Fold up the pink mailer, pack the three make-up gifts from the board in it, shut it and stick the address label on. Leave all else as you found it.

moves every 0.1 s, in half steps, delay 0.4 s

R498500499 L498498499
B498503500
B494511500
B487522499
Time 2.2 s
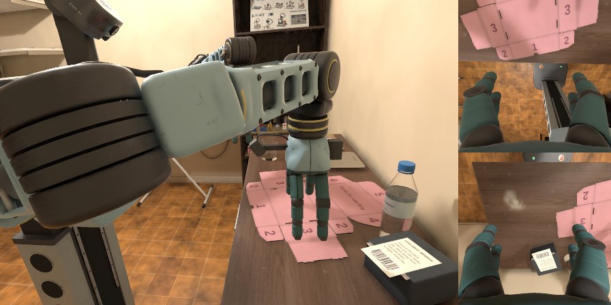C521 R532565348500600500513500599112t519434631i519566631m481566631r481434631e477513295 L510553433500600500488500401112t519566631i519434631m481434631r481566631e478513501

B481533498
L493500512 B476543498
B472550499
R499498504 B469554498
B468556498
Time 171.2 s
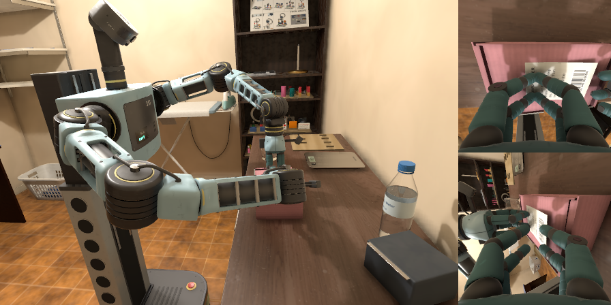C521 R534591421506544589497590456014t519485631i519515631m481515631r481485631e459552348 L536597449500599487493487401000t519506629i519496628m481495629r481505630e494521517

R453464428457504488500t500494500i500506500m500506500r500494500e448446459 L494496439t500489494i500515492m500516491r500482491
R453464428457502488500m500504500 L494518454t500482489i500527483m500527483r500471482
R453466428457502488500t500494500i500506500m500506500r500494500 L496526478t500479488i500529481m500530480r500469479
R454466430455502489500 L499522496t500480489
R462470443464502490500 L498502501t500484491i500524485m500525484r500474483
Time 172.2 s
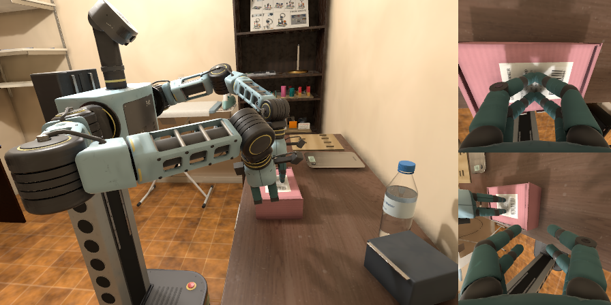C521 R519577390518584551503552415039t519472631i519528631m481528631r481472631e438533332 L535596439500599487493487401000t519505630i519495629m481495630r481505631e494522509

L495528476
hold
L499510502
hold
hold
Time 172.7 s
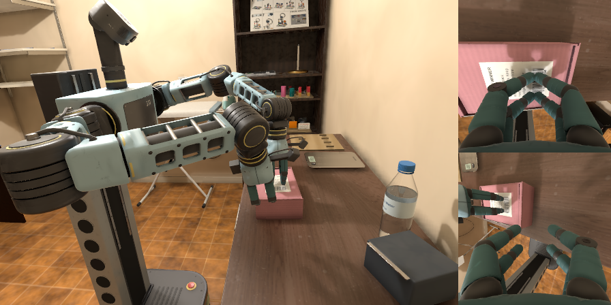C521 R518577389519585549502549413040t519472631i519528631m481528631r481472631e437533332 L534595431499599487493487401000t518507630i519493630m481493631r481506631e493523501

hold
hold
L495470512t500498500
L490436528499502498500r500497499
L480420558498500492500t500501500i500499501m500499500r500500499
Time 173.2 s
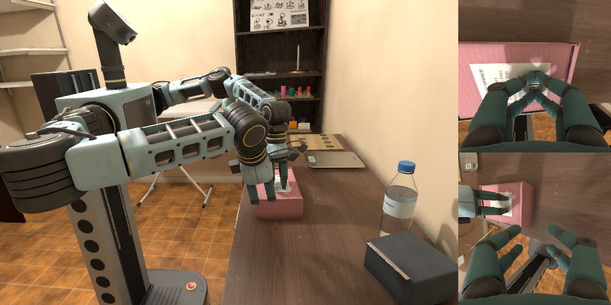C521 R518577389519585549502549413040t519472631i519528631m481528631r481472631e438533332 L534597430500599487493487401000t519508630i519494629m481494629r481506631e493525500

L466426588498500488500t500507501i500493501m500492501r500508500e483424603
L457440609497500484500t500512501i500488502m500487502r500513501
L453448616499500484500t500509501i500490501m500490501r500511501
L453452616499500484500t500509500i500489500m500489500r500511500
L453454616500500485500t500506500i500493500m500493500r500507500
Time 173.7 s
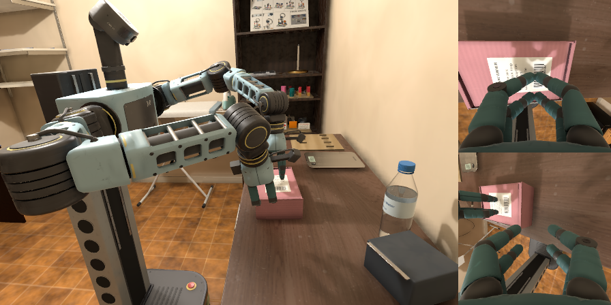C521 R519577389519585549502549413040t519472631i519528631m481528631r481472631e437533332 L532587437503599486493486401001t519509630i519492630m481492630r481508630e493516510

L453454616500500485500t500507500i500492500m500493500r500508500
L452454619500500485500t500506500i500494500m500494500r500506500e431476617
L452454619499500484500t500506500i500493500m500494500r500507500
L454456612499500484500
L465468579i500497500r500503500
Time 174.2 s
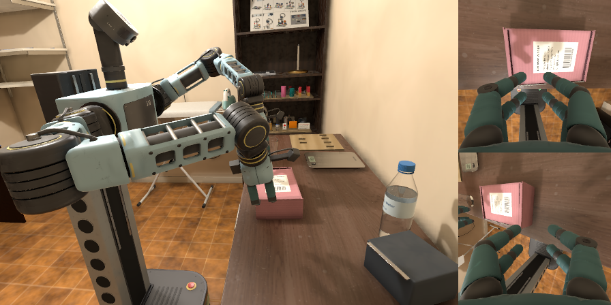C521 R518577389519585549502549413040t519472631i519528631m481528631r481472631e437533332 L524577460515598485491486401028t519522631i519478631m481477631r481522631e484505536

Lr500501500
Lr500499500
hold
hold
hold
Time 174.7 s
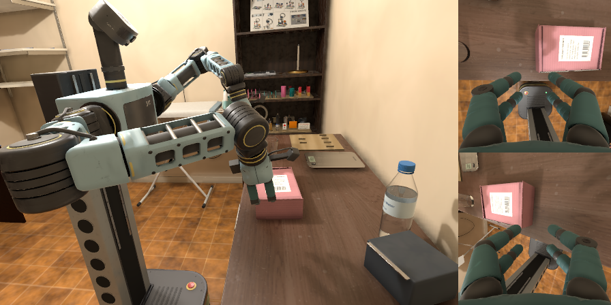C521 R518577389519585549502549413040t519472631i519528631m481528631r481472631e438533332 L517570479525595483490486402040t519528631i519472631m481472631r481529631e470505555

L497498503
hold
hold
hold
hold
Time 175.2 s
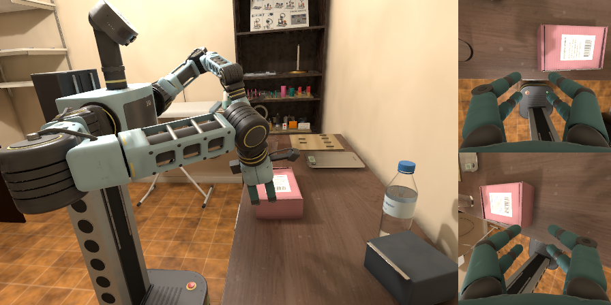C521 R518577389519585549502549413040t519472631i519528631m481528631r481472631e438533332 L517569479524596484490486401041t519528631i519472631m481472631r481528631e470505556

hold
hold
hold
hold
hold
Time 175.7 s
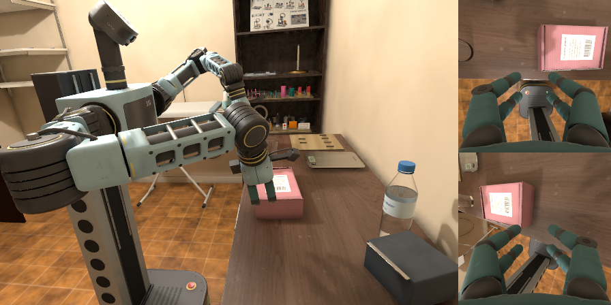C521 R518577389519585549502549413040t519472631i519528631m481528631r481472631e438533332 L517569479524596484490486401041t519528631i519472631m481472631r481528631e470505556

hold
hold
hold
hold
hold
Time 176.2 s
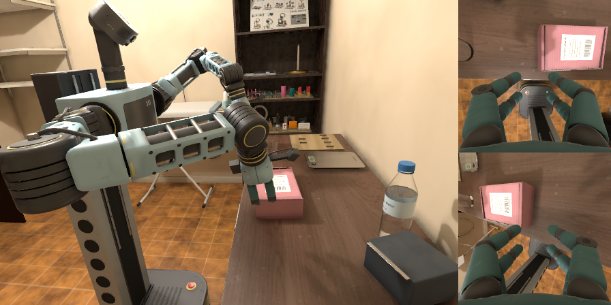C521 R518577389519585549502549413040t519472631i519528631m481528631r481472631e438533332 L517569479524596484490486401041t519528631i519472631m481472631r481528631e470505556

done
